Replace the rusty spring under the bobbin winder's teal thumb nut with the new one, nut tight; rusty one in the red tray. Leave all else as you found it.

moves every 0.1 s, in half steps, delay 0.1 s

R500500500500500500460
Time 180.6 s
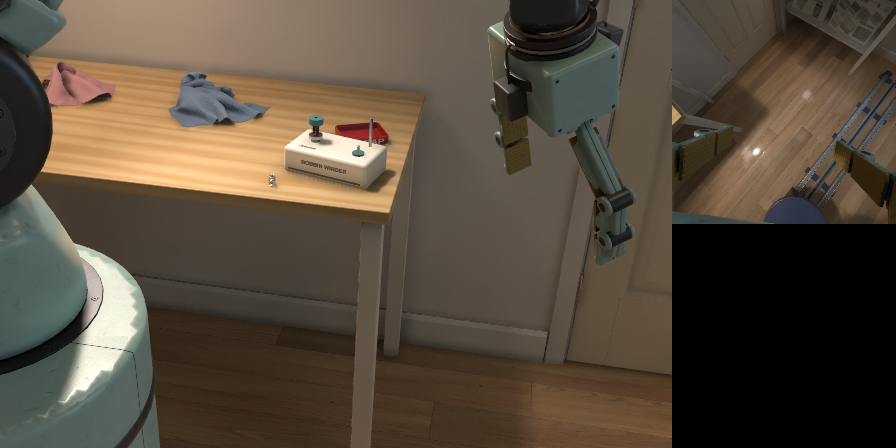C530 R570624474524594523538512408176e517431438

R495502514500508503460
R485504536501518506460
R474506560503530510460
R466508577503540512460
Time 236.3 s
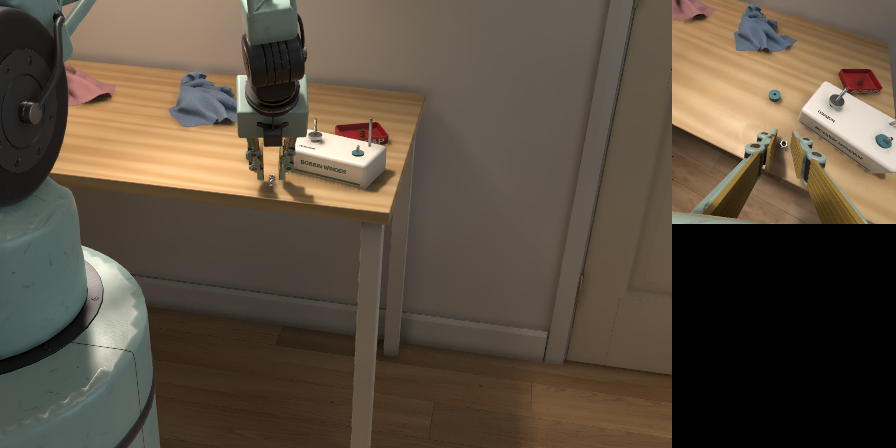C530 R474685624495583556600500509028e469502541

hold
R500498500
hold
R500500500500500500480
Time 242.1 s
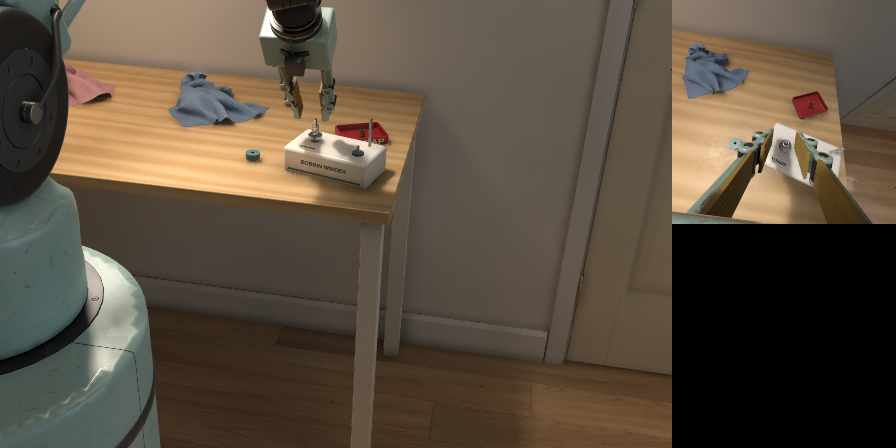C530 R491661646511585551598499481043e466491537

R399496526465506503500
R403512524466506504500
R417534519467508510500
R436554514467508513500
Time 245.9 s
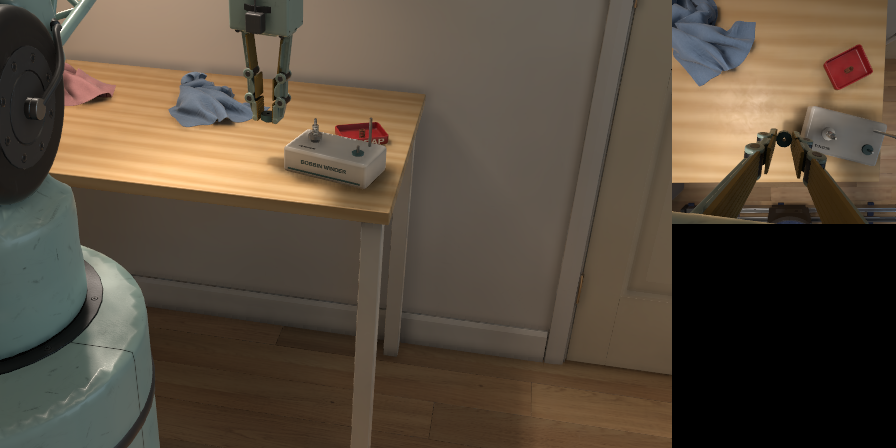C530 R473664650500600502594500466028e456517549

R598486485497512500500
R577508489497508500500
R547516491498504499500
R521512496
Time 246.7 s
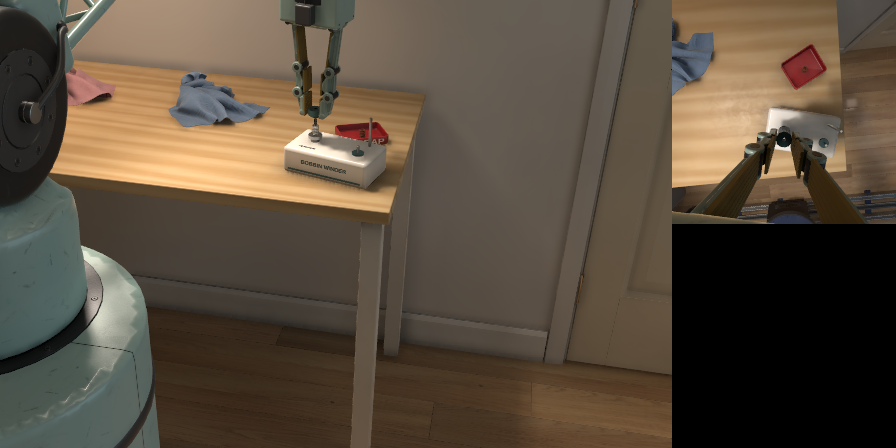C530 R494661646500600500591500458028e469518547

R500504500
R500508500
R500510500
R500514500
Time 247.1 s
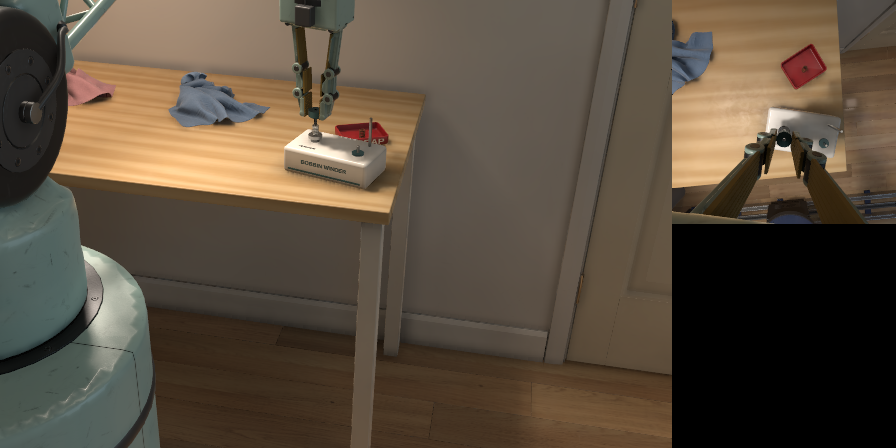C530 R495661646500600500591500458028e469519547

R500516500
R500512500
hold
hold
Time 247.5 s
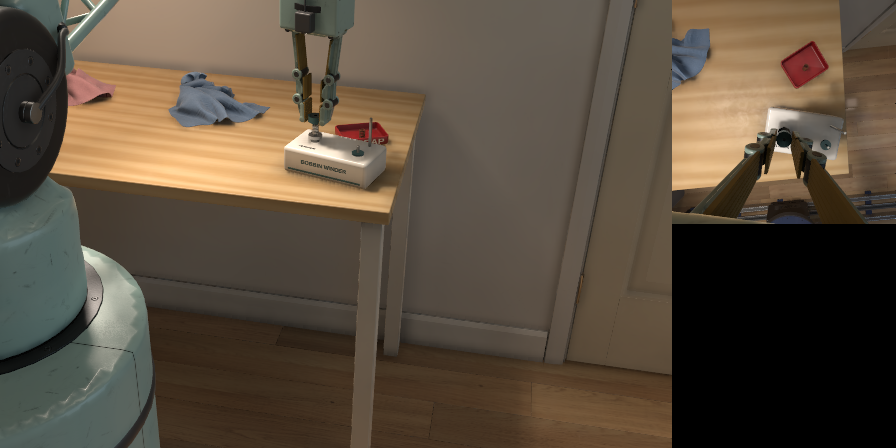C530 R495664646500600500591500458028e469520547

R502500501500512500500
R502500501500526500500
R502500501501550498500
R499500502501570498500
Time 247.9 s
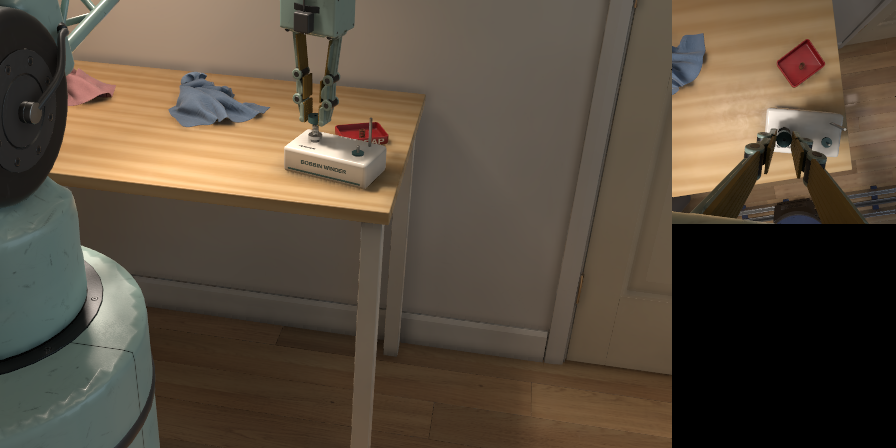C530 R495664646500600500586500450028e469521548

R499500502500580500500
R502500501500582500500
R502500501500582500500
R502500501500582500500
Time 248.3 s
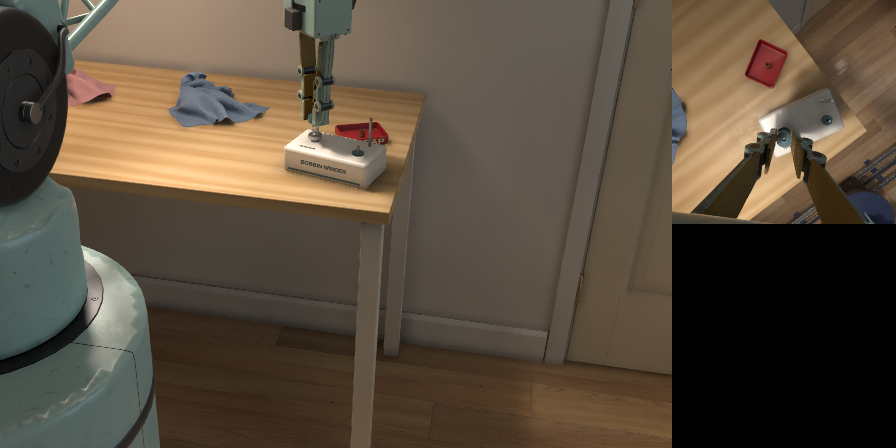C530 R494664646500600500546500411028e469520547

R502500501500582500500
R500500500500580500500
R500500500500580500500
R500500500500582500500
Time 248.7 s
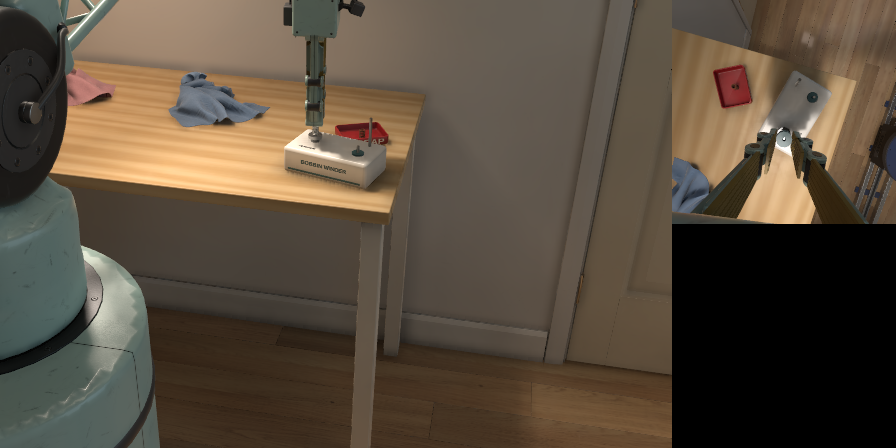C530 R494664647500600500486500401028e469520547

R501500498500582500500
R501500498500580500500
R501500498500580500500
R501500498500582500500
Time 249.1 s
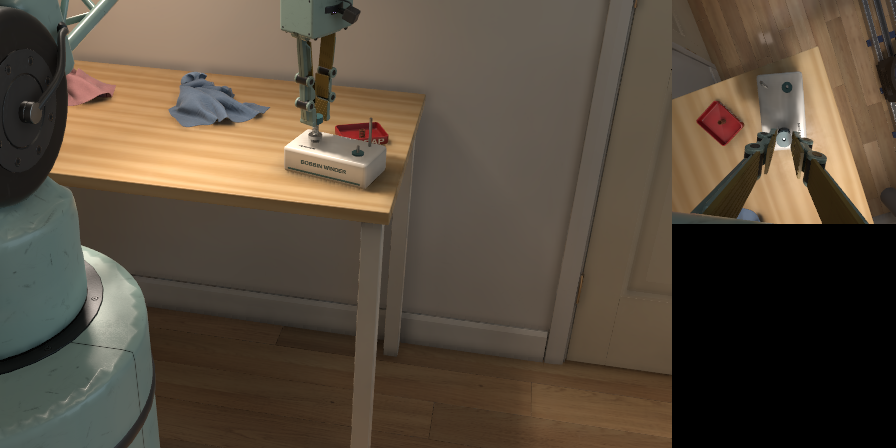C530 R494664647500600500432500427028e469520547

R501500498500582500500
R501500498500580500500
R501500498500582500500
R501500498500582500500
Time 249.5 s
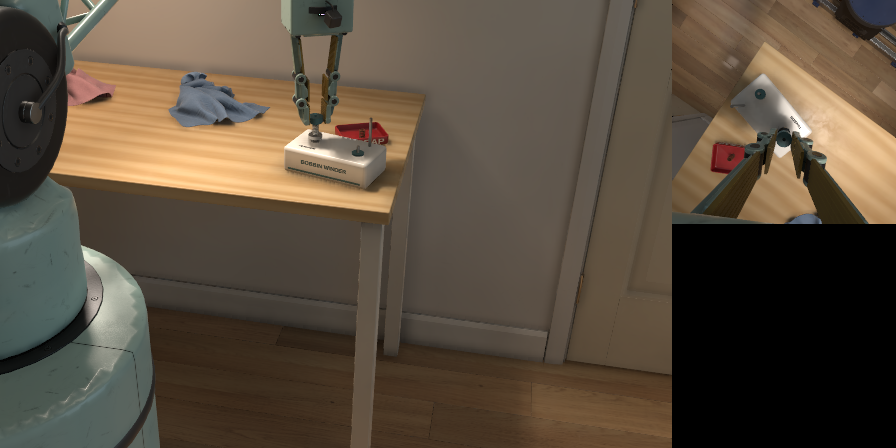C530 R495664647500600500402500479028e469520547

R500500497500580500500
R500500497500580500500
R498500499500582500500
R498500499499582502500
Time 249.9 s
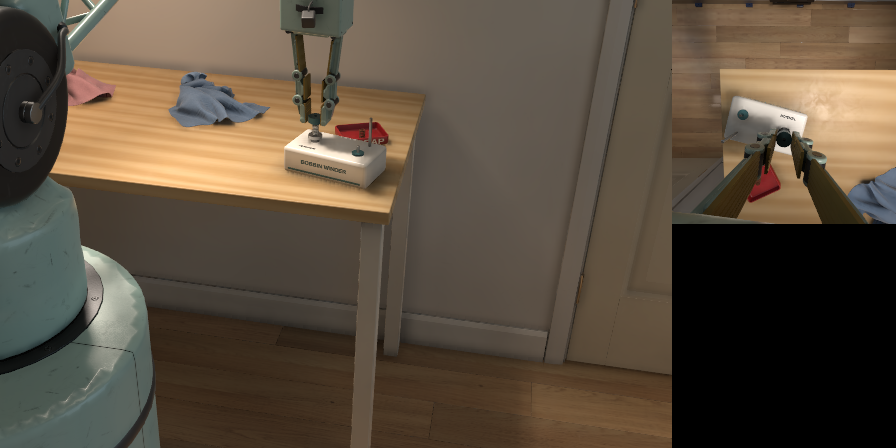C530 R495664647501600501408500539028e469520547

R498500499499580502500
R500500497500580500500
R498500499500580500500
R498500499502582501500
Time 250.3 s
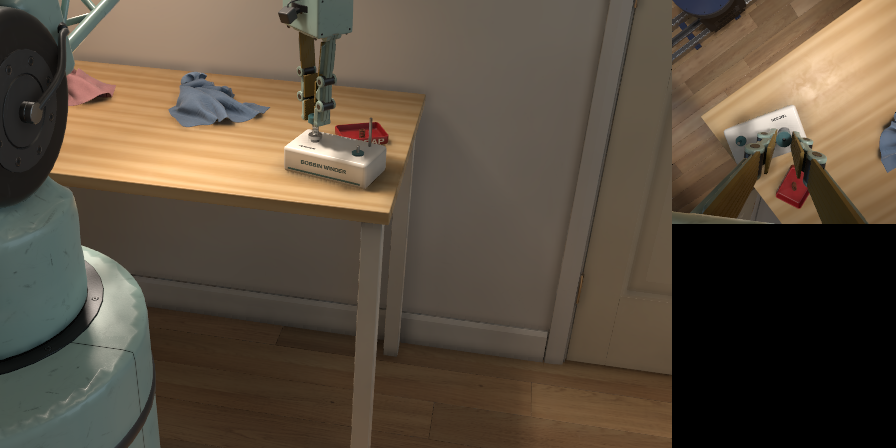C530 R495664647501600500447500585028e469520548

R498500499502582501500
R498500499502582501500
R500500500500582503500
R498500499502580501500
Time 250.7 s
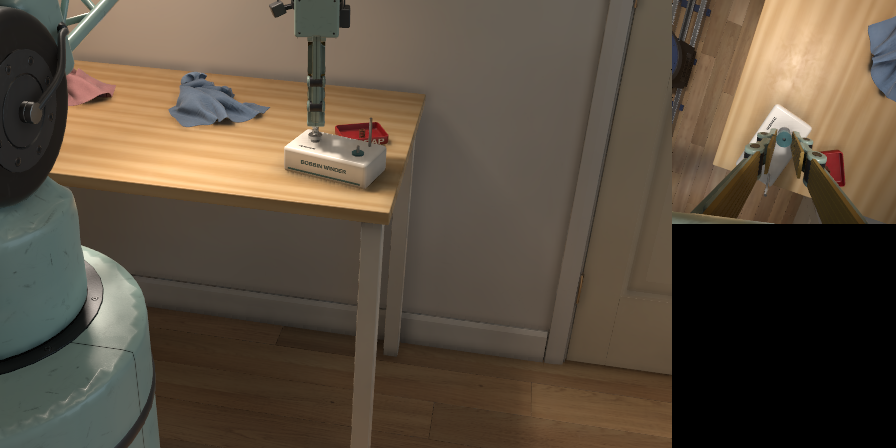C530 R495664647501600500506500600028e469520547

R497500500500580500500
R497500500500580500500
R499500502500582500500
R499500502502582501500
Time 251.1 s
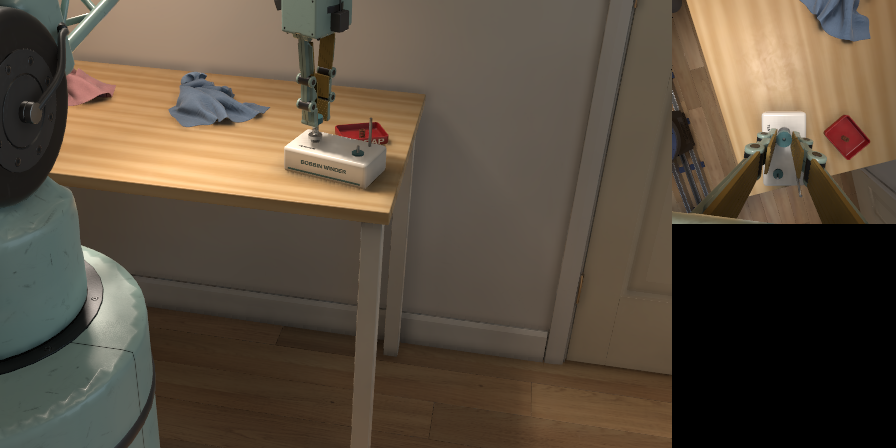C530 R495664646500600500562500578028e469520548

R499500502502582501500
R499500502502582501500
R499500502500580500500
R499500502500574500500
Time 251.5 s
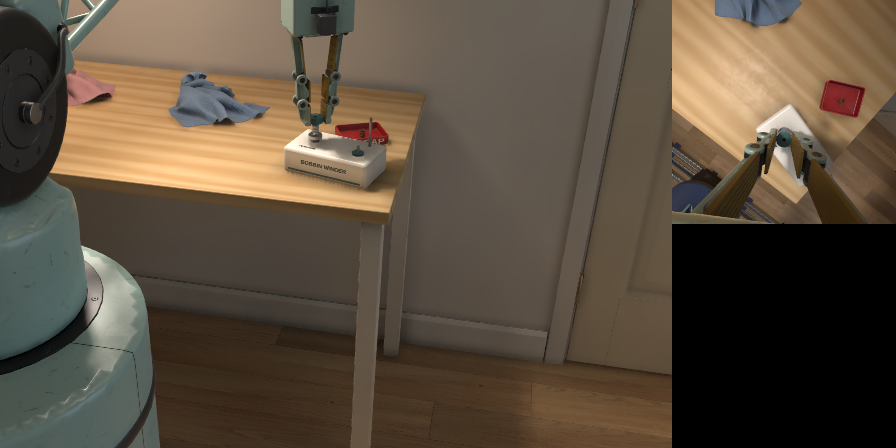C530 R495664646500600500596500527028e469520547

R499500502500546500500
R499500502500516500500
hold
hold
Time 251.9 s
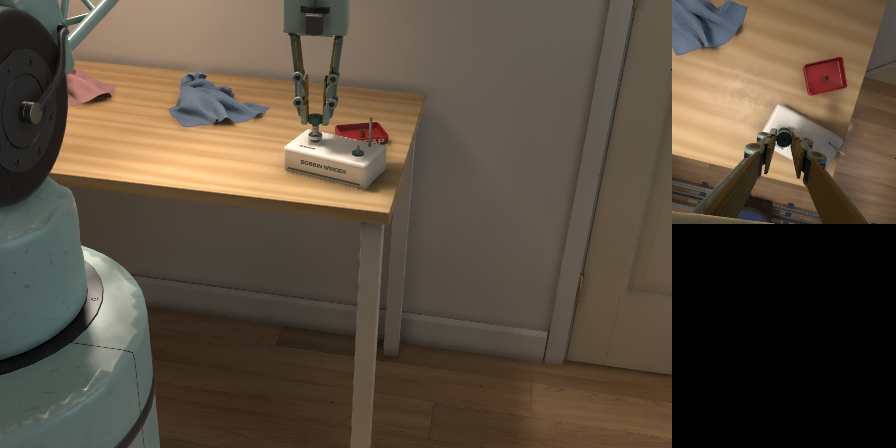C530 R495664646500600500600500492028e469521548

R500500503500496500512
R500500503500490500500
R499500502500474500500
R499500502500454500500
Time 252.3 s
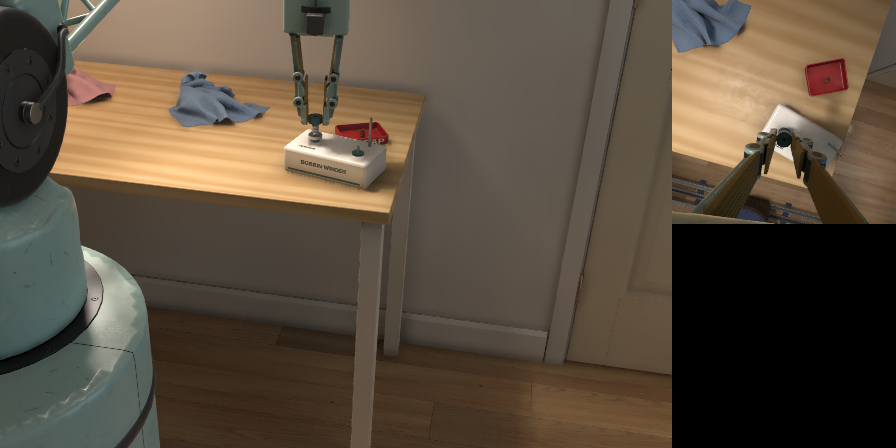C530 R495664647500600500600500497034e469521548

R500500500500434500500
R503500500500424500500
R501500498500418500500
R500500500500418500500
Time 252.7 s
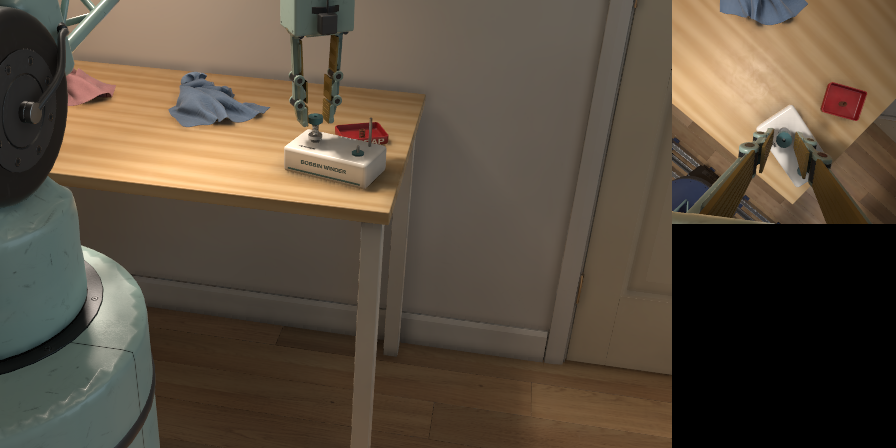C530 R495664647500600500589500545041e469521548

R499500502500418500500
R500500500500418500500
R500500500500418500500
R500500500500418500500
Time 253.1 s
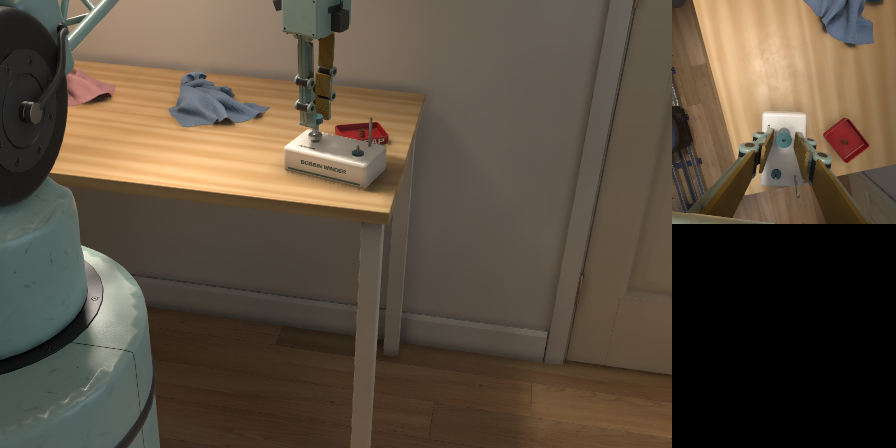C530 R495664647500600500546500589041e469521548

R500500500500418500500
R500500500500418500500
R500500500500418500500
R500500500500418500500
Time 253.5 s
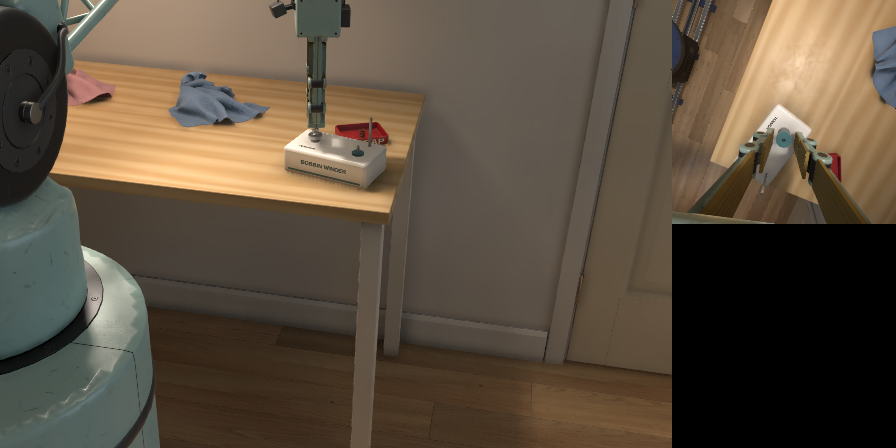C530 R495664647500600500485500599041e469520548

R500500500500418500500
R500500500500420500500
R500500500500418500500
R501500498500418500500
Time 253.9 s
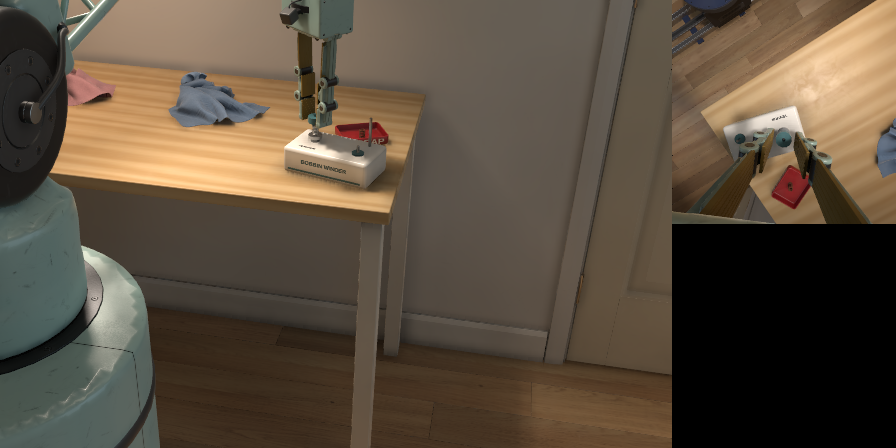C530 R495664647500600500431500572041e469520547

R500498500500418500500
R500500500498418499500
R500500500498418499500
R500500500500418500500
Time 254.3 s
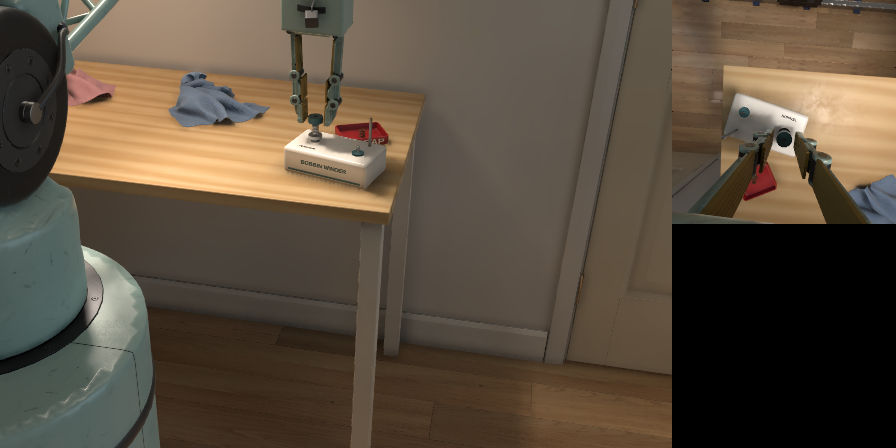C530 R495664647500600500402500518041e469520547

R500500500500418500500
R500500500500418500500
R500500500500420500500
R500500500500420500500
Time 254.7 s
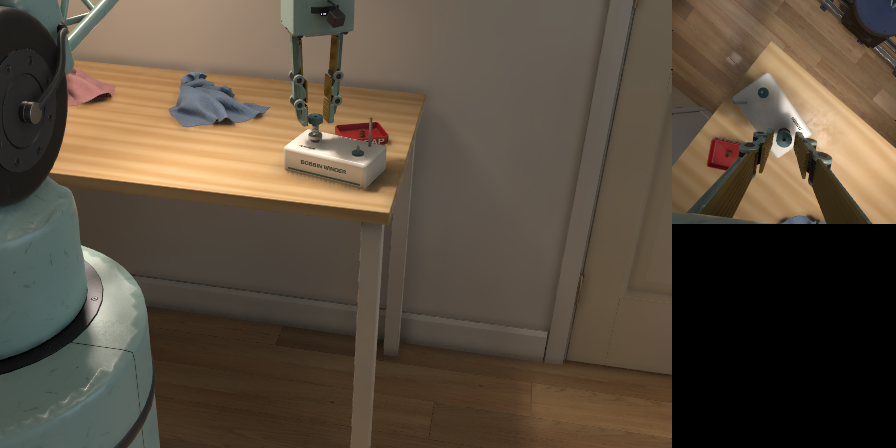C530 R495664647500600500409500458041e469520547

R500500500500418500500
R500500500500418500500
R500500500500418500500
R500500500500418500500
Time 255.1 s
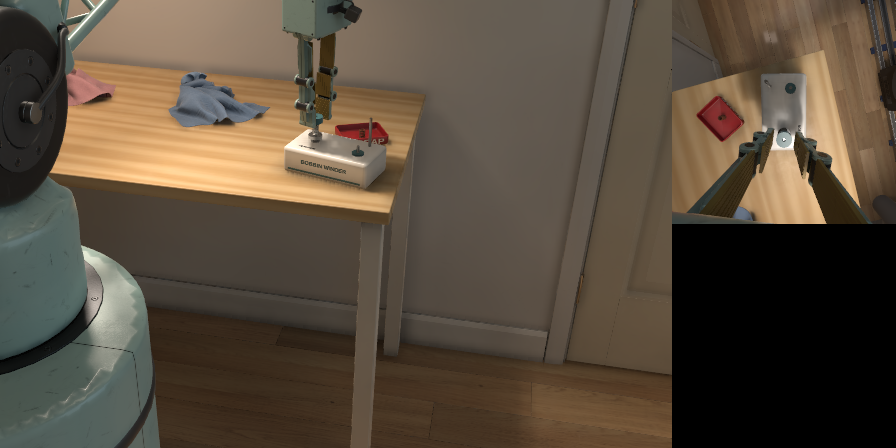C530 R495664647500600500450500413041e469520547

R500500500500418500500
R500500500500418500500
R500500500500418500500
R500500500500418500500
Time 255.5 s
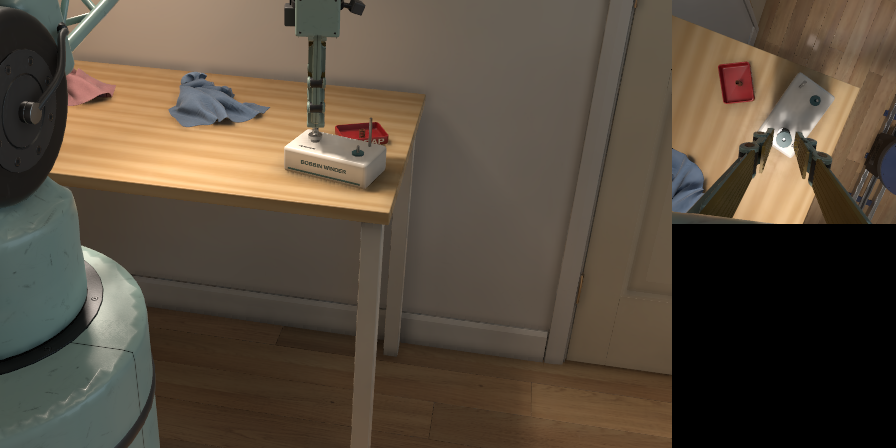C530 R495664647500600500510500401041e469520547

R500500500500418500500
R500500500500424500500
R500500500500454500500
R500500500500484500500
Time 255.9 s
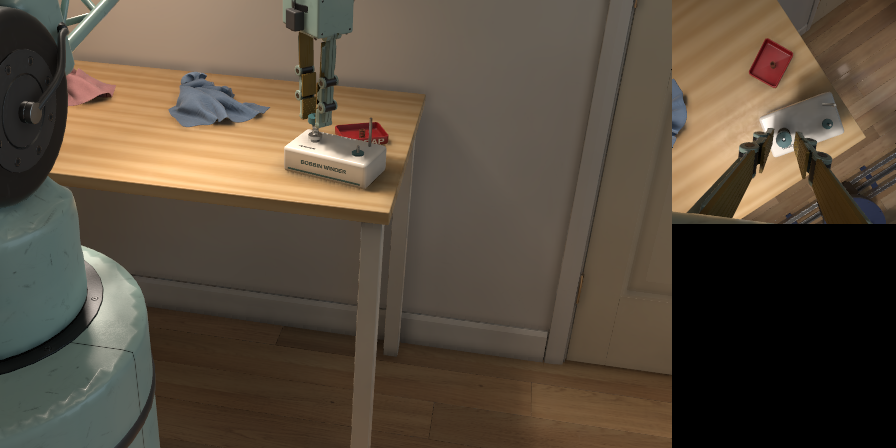C530 R495664647500600500563500422041e469521547

hold
hold
R498500499500504500477
R498500499500510500500
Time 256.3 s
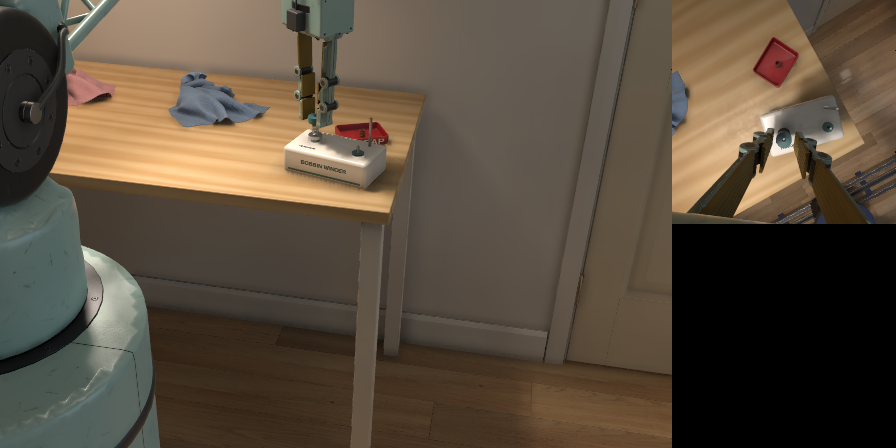C530 R495664647500600500564500424041e469521547

R500500500500528500500
R500500500500546500500
R500500500500564500500
R500500500500576500500
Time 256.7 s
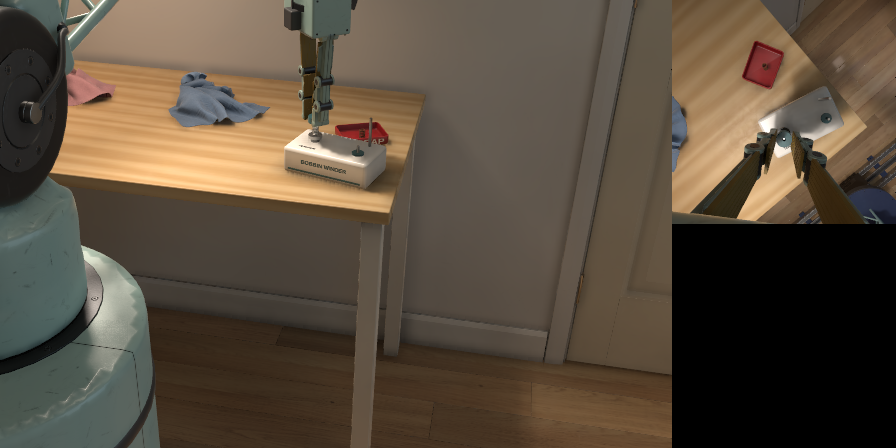C530 R494664646500600500543500410029e469520547

R500500500500582500500
R500500500500582500500
R500500500500582500500
R500500500500582500500
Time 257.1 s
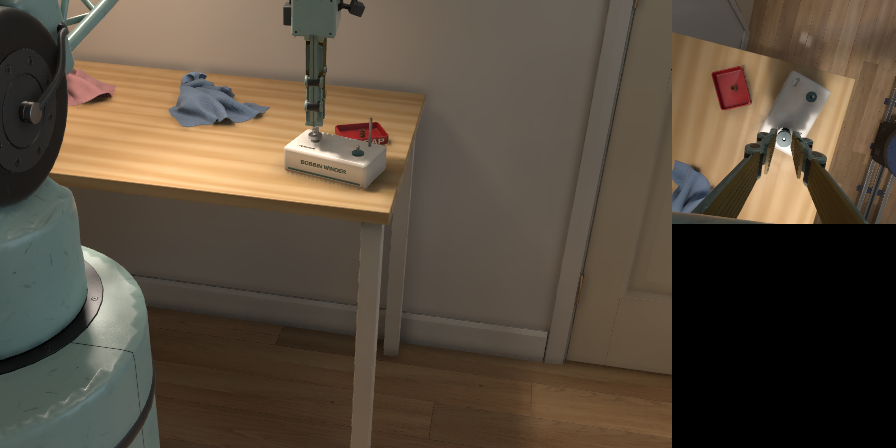C530 R494664647500600500484500401028e469521548

R500500500500582500500
R501500498500582500500
R501500498500582500500
R501500498500582500500
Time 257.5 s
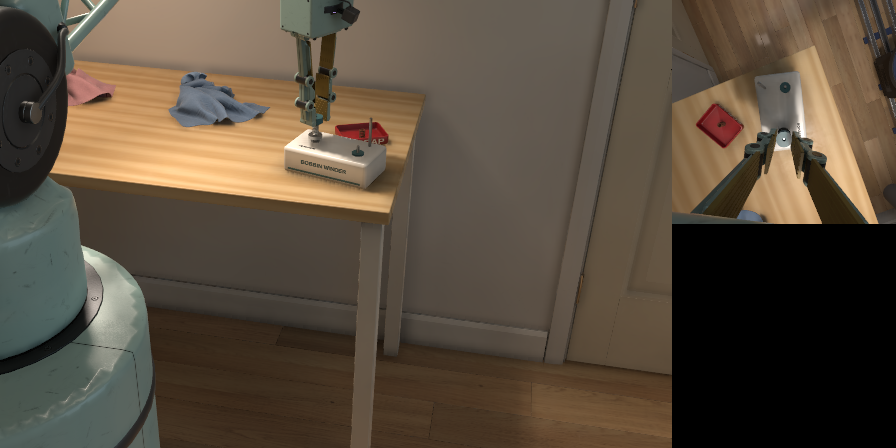C530 R495664647500600500429500429028e469521547

R500500500500582500500
R500500500500582500500
R500500500500582500500
R501500498500582500500
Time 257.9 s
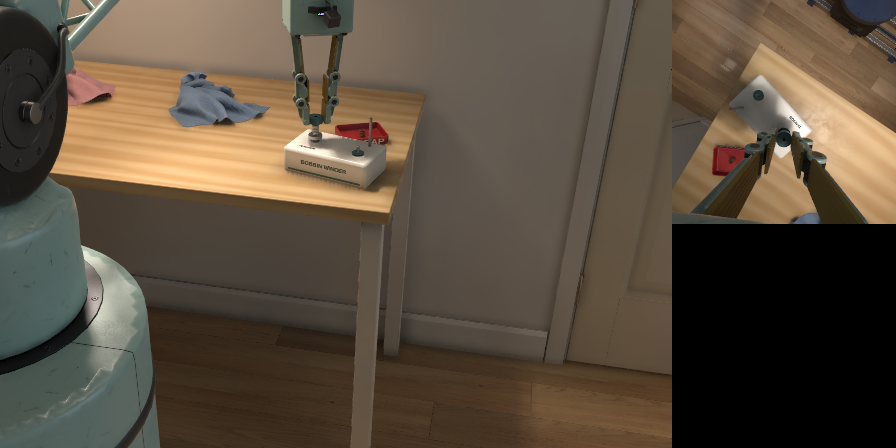C530 R495664647500600500401500484028e469521547

R501500498500582500500
R498500499500582500500
R498500499500582500500
R498500499500582500500
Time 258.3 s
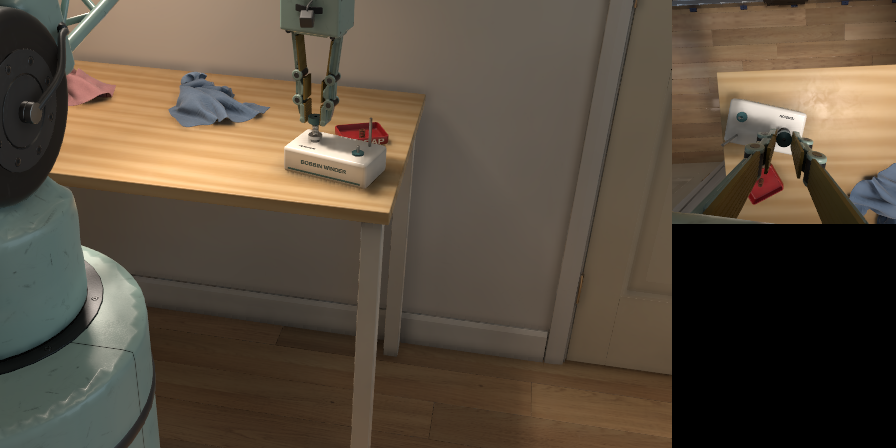C530 R495664647500600500410500544028e469520547

R498500499500582500500
R498500499500582500500
R498500499499582502500
R498500499499582502500
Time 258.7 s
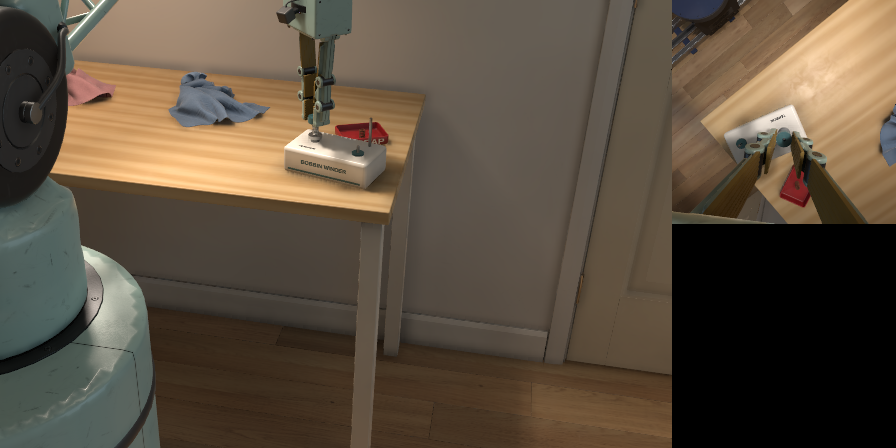C530 R495664647500600500452500588028e469520547

R498500499500582500500
R498500499500582500500
R498502499500582500500
R498502499500582500500
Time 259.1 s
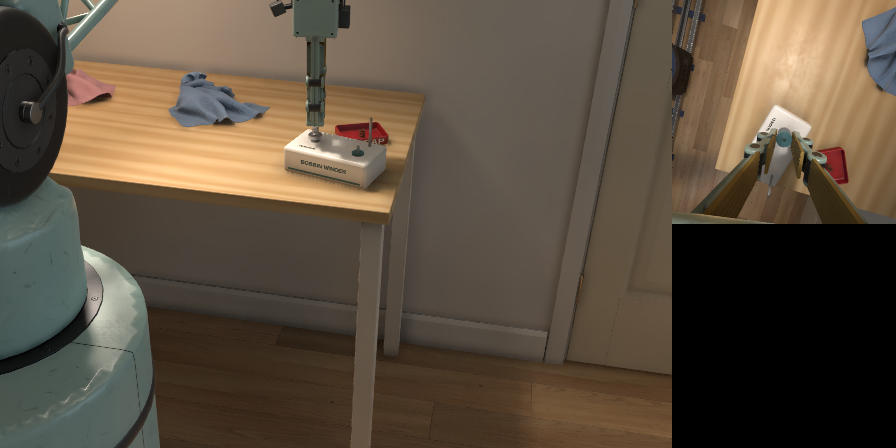C530 R495664647500600500513500599028e469520547

R498502499500582500500
R500500500502582501500
R500502500502582501500
R500502500500582500500
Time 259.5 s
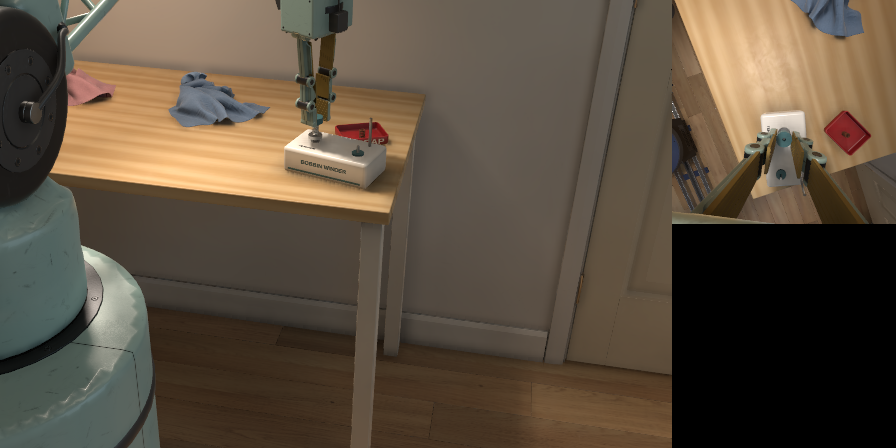C530 R495664646500600500568500574028e469520547

R499502502500582500500
R499502502500582500500
R500502500502582501500
R500502500502576501500
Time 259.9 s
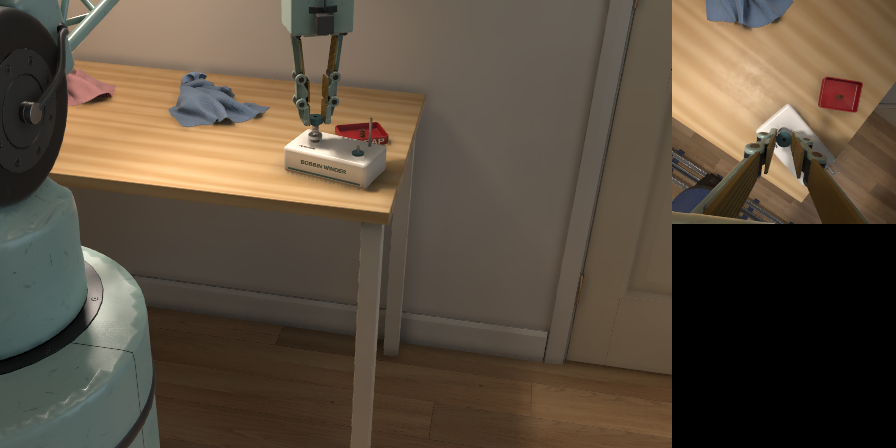C530 R495664646500600500598500521028e469521548

R500502500500548500500
hold
hold
hold
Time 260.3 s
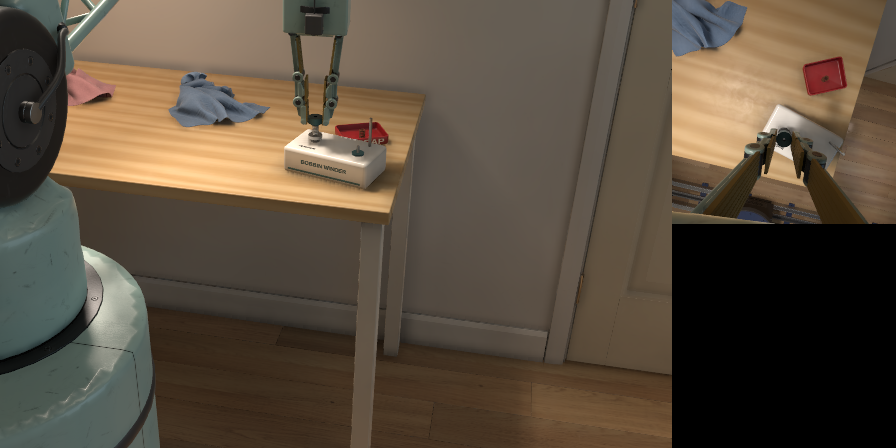C530 R495664646500600500600500491028e469521548

R500502500500496500512
R500502500500490500500
R500502500500472500500
R500500500500454500500
